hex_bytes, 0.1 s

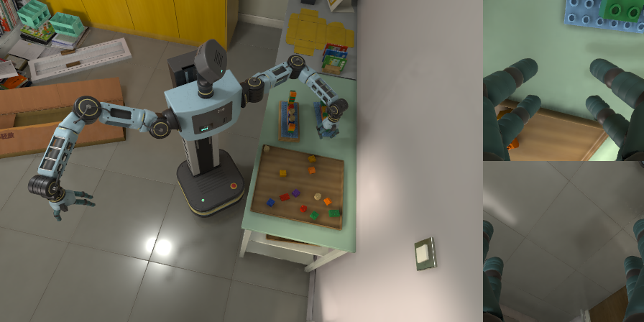R -618 1129 383, 0 100 0, 88 0 47, 112, tips 19 -66 131, 19 66 131, -19 66 131, -19 -66 131. L 534 1276 881, 1 100 -4, 99 -1 13, 42, tips 19 29 131, 19 -29 131, -19 -29 131, -19 29 131. Base. Camera 1358, 5 88 48, 100 -5 0

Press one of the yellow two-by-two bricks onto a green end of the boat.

7FC80080180080080000080080080080080080080080080080080080071974082D8007DC7989F6800800800800800800800800800800800800800800800
